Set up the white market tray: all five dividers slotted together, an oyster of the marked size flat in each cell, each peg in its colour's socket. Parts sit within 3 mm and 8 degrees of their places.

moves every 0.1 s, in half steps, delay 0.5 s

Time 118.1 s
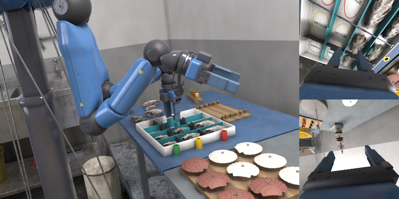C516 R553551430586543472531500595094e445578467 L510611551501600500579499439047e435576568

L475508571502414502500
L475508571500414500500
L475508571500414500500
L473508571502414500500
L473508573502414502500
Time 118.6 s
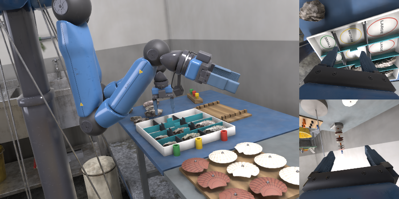C516 R553551430586543472531500595094e445578467 L503613571500600499600500509069e426578572

L472508576500414502500
L470508580500412500500
L469508584502414500500
L469508584502422500500
L472508578500434500500
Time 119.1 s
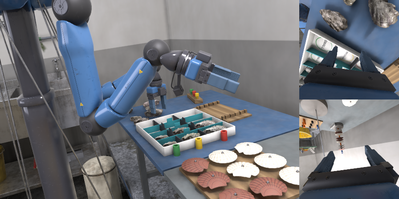C516 R553551430586542472531500595094e445578467 L495615593500600500553500585069e421578572

L480506558500454502500
L488504537502474502500
L494502518502490500500
hold
hold
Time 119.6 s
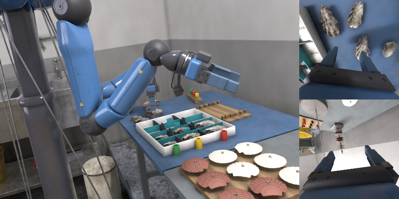C516 R553551430586542472531500595094e445578467 L487618616501600499479501598069e422578573

hold
hold
L500516500
L498534500
L498542500
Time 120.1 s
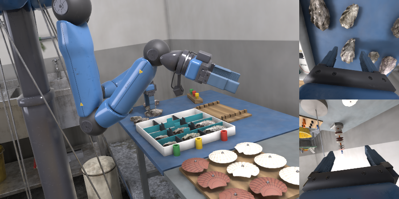C516 R553551430586543472531500595094e445578467 L486618621501600500467500595069e423578574

L500540500500500500488
L500532498
L500524498
L500514500
hold
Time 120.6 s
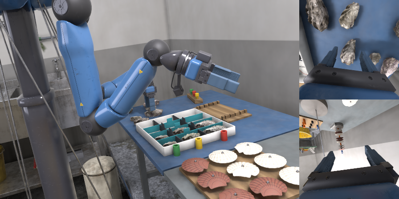C516 R553551430586543472531500595094e445578467 L485624621500600500468500595069e422578573

hold
L500498500500500500486
hold
hold
hold
